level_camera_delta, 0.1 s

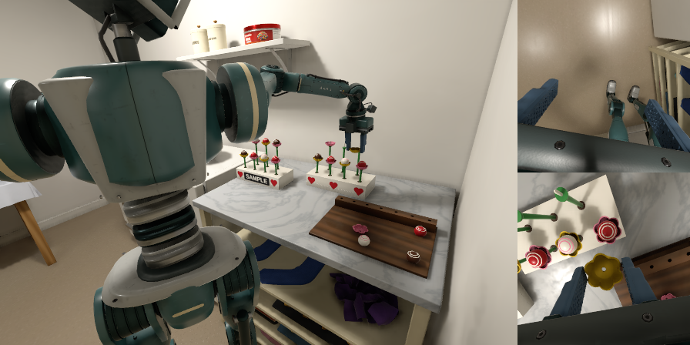R 353 294 892, 9 99 8, 66 0 -75, 45. L -699 239 779, 0 100 0, 92 0 38, 110. Base. Camera 508, -3 38 92, 100 8 0

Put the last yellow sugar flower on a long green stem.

R504487556500493500498 L500500500
